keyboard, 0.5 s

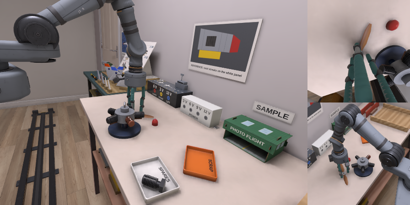R -76 332 725, 0 100 0, 78 0 -63, 52. Base. Camera 1155, 2 36 93, 100 -6 0

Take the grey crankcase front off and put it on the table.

> a2 r92 s10 e14
